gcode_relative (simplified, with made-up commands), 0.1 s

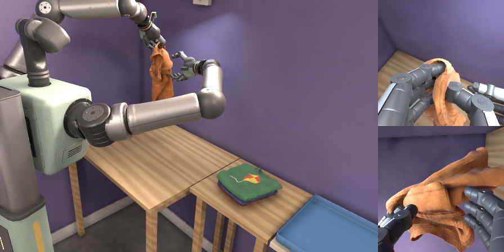R 661 -152 450, 30 94 -17, -5 -17 -98, 69, tips 0 -44 145, 23 43 147, 0 43 147, -23 42 147. L 649 -65 533, 74 4 -67, 8 -100 3, 0, tips 0 5 143, 23 -2 144, 0 -13 147, -23 -3 144. Base. Camera -514 -851 788, 80 41 -43, 48 -87 6

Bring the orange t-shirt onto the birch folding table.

T1 G91 G1 X-0.2 Y1.0 Z-0.7 A1.4 B-0.4 C0.0 S65.4
T1 M100 (thumb) 0.0 1.0 0.0
